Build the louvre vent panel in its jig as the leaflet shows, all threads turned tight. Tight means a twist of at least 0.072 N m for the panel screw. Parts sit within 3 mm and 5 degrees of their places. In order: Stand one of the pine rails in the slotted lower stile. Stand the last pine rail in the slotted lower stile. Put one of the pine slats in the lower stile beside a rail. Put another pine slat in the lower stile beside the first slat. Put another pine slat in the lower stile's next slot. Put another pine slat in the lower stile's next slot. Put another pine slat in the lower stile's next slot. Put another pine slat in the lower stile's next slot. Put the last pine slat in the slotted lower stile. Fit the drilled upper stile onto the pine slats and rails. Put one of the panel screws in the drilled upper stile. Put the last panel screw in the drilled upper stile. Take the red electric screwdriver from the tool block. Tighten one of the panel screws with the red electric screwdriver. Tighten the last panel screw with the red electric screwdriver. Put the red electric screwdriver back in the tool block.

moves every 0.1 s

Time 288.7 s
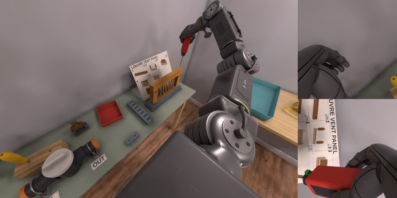C548 R562555424518584552405502531035t513514605i515562605m502562605r489561602l477561592e581547329 L357556252491599511562514423063t513498604i518423605m504423605r489423602l477424591e391544160 E456547

hold
hold
Rt505545480
hold
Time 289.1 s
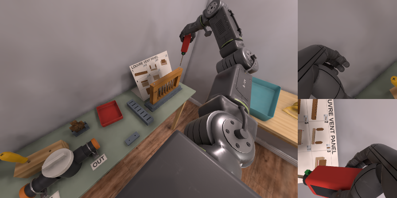C548 R562554424518584552405502531035t513514605i515562605m502562605r489561602l477561592e580546329 L357556252491599511562514423063t513498604i518423605m504423605r489423602l477424591e391544160 E456547

Rt504545480
Rt501545480 B500501499
Rt499545480 B503507489
R500497497t498546479 B507518472
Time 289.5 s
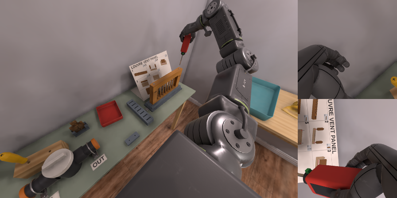C548 R562555424518584552405502531035t515514605i515562605m502561605r489561602l477560592e579546329 L357556251491599511562514422063t513498604i518423605m504423605r489423602l477424591e390544160 E456547

B511529455
B514535445
B515536443
Rt505545480 B513531450
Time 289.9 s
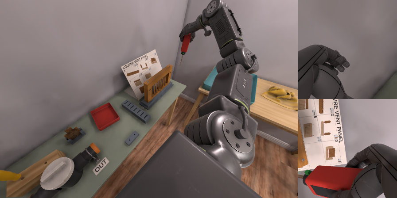C548 R562554424518583552405502531035t513514605i515562605m502562605r489561602l477561592e580546330 L357557251492599511562514423063t513498604i518423605m504423605r489423602l477424591e391544160 E456547

B509522466
B504510485
Rt501545480
Rt499545480
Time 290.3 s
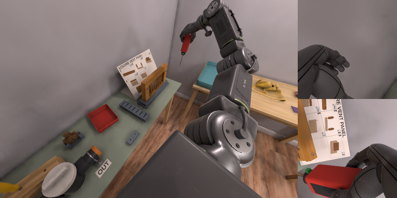C548 R563554424518584552405502531035t516514605i515562605m502561605r489560602l477560592e581546329 L358557252492599511562514423063t513498604i518423605m504423605r489423602l477424591e392544160 E456547

Rt498546480
hold
hold
hold
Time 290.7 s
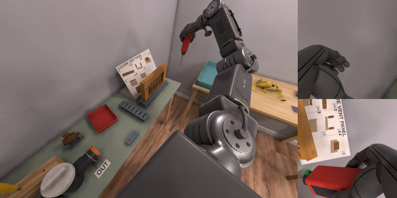C548 R562554424518584552405502531035t513514605i515562605m502561605r489561602l477560592e580546329 L357556252491599511562514423063t513498604i518423605m504423605r489423602l477424591e391544160 E456547

hold
hold
R493498493500498500500
R483498487500495500500
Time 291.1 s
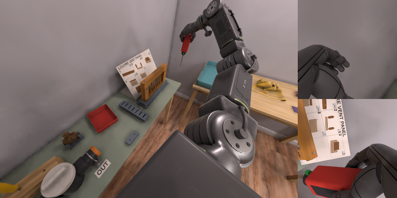C548 R562554424518584552405502530035t513514605i515562605m502561605r489561602l477561592e580546329 L357556252491599511562514423063t513498604i518423605m504423605r489423602l477424591e391544160 E456547

R469498479500491500500t505545481
R460497473500488500500
R452498468500486500500
R448498464500484500500t501545481
